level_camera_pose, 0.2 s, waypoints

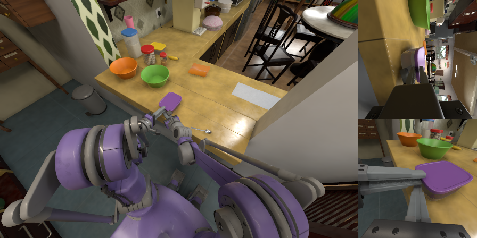R -89 621 423, -44 44 78, 87 0 49, 0. L -94 585 428, 52 25 82, 13 -97 21, 10. Camera 639, 0 85 52, 100 0 0
R478655356456544578587500549000 L476646357552525582513403521010

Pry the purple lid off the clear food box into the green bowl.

R479655357456544579587500549000 L476646357552526581513403522000
